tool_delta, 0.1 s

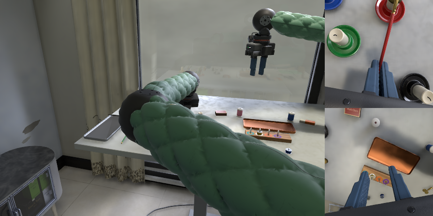R 401 215 972, 0 100 0, 93 0 36, 34. L 94 427 1017, -5 90 43, 99 0 13, 3. Camera 457, 0 36 93, 100 1 0

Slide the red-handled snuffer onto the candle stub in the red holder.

R500500500 L498500505500500500497
